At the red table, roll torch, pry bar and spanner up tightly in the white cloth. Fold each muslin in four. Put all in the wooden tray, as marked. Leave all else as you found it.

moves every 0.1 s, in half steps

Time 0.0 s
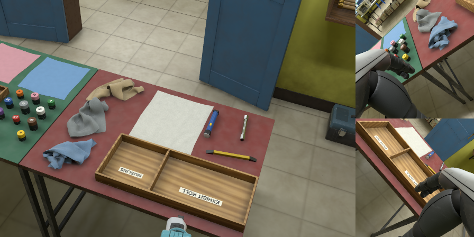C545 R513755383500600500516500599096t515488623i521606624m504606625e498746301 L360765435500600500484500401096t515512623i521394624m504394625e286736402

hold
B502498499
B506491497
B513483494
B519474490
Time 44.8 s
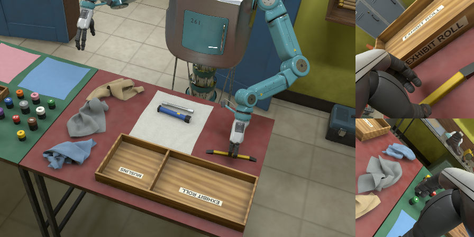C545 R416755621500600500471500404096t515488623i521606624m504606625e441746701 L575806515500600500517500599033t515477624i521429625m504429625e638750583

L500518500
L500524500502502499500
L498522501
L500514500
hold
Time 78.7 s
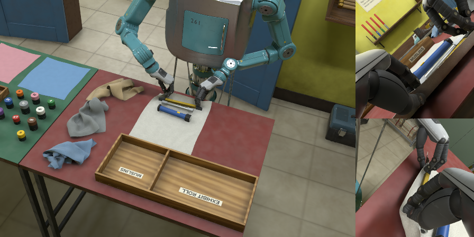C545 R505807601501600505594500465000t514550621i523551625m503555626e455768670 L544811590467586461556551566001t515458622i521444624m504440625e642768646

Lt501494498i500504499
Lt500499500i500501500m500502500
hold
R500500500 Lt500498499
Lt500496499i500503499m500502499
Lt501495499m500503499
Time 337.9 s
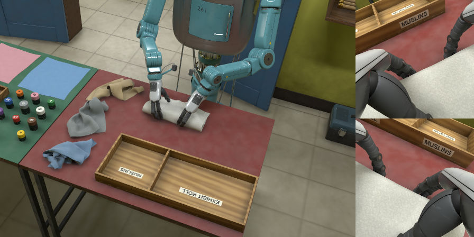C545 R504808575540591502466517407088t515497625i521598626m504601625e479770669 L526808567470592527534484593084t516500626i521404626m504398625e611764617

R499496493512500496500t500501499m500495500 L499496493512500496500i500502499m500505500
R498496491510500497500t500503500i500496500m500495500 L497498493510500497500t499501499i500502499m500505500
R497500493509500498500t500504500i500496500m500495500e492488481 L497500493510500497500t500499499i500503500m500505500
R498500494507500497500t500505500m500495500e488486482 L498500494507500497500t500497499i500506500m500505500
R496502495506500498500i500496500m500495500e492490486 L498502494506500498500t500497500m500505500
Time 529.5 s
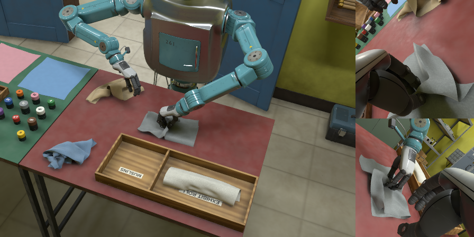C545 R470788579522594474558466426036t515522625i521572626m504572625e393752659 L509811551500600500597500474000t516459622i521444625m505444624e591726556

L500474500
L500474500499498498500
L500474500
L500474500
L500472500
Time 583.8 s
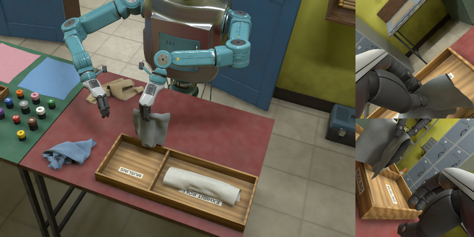C545 R443783538520590462543457420036t515522625i521572626m504572625e398757642 L488766519498600494533507594000t515463625i522448626m503448626e570716556

L533504528506500498500
L534504526506500498500
L533504528506500498500
L531506526506500498500
L527508524506500498500
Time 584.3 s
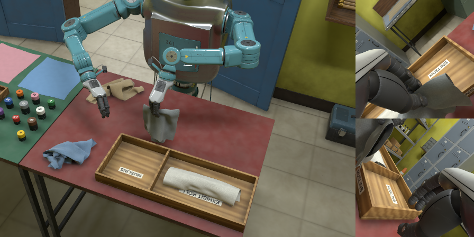C545 R443783538520590462543457420036t515522625i521572626m504572625e398757642 L497767526499600498533502594000t515463625i522448626m503448626e579716556

L521514519506500498500
L513520513506500498500
L506524508506500498500
L503526507
L501524504503500497500
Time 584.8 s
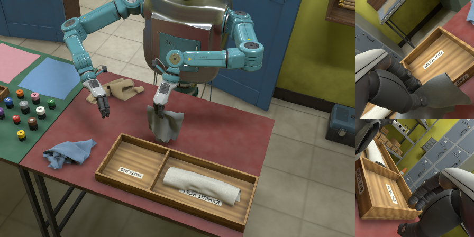C545 R443783538520591462543457420036t515522625i521572626m504572625e398757642 L500773530501600503534497594000t515463625i522448626m503448626e582719556

L500524503506500498500
L496522498
L491518495504500499500
L484512490
L482510487502500499500e477500500
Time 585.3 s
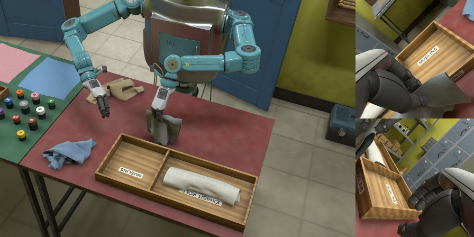C545 R443783538520591462543457420036t515522625i521572626m504572625e398757642 L498778529502600507533493594000t515463625i522448626m503448626e579722555

L480510485502500499500
L480508485503500500500
L479510486504500499500
L479508484
L477508485502500499500
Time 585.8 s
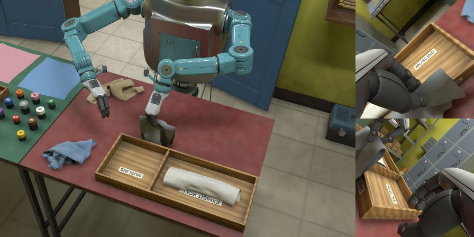C545 R443783538520591462543458420036t515522625i521572626m504572625e398757642 L493780525503599509533490594000t515463625i522448626m503448626e572723555

L480510485503500500500
L480510485504500499500
L479510484
L479510484502500499500
L480510485502500499500
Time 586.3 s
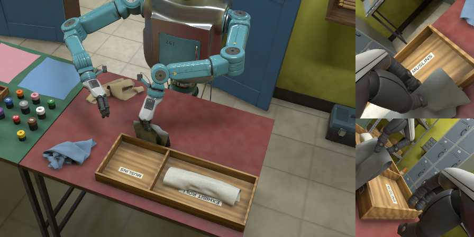C545 R443783538520591462543457420036t515522625i521572626m504572625e398757642 L488783521504599512533487593000t515463625i522448626m503448626e565725556

L483510483503500500500
L486512480
L488512479502500499500
L490512478
L488514479
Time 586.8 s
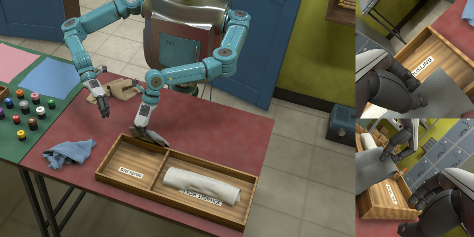C545 R443783538520591462543457420036t515522625i521572626m504572625e398757642 L484786516505599515533484593000t515463625i522448626m503448626e558728558

L490514478500500500500
L490512478
L488512479503500500500
L489512480
L491512482
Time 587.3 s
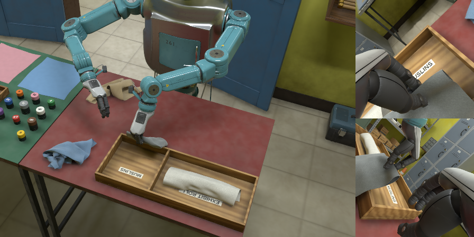C545 R443783538520591462543458420036t515522625i521572626m504572625e398757642 L481789511505598516533483593000t515463625i522448626m503448626e551732560

L492510483
L493508485500500500500
hold
hold
hold
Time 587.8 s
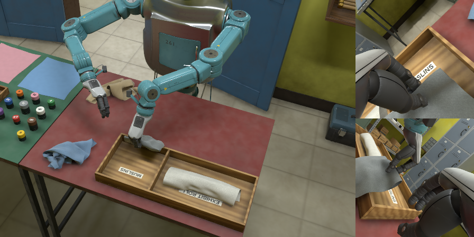C545 R443783538520591462543457420036t515522625i521572626m504572625e398757642 L480791508505598517533482593000t515463625i522448626m503448626e547733562

hold
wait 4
R502500499 L502500499
R504500499 L504500499 B500499500
R506500498 L506500498 B500497499
R510500497 L510500497 B500496499
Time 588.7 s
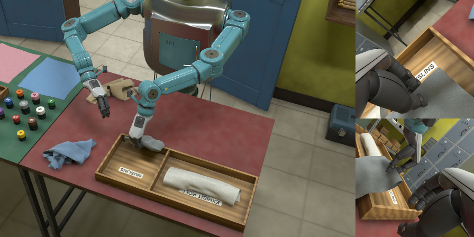C545 R444783538520591462543458420036t515522625i521572626m504572625e398758642 L480791508505599516533483593000t515463625i522448626m503448626e547733562

R512500496 L512500496 B500494499
R518500493500498500500 L518500493 B500493499
R519500492 L518500493502498499500 B500492499
R521500491 L521500494 B499491498
R524500491 L525500493 B499490498
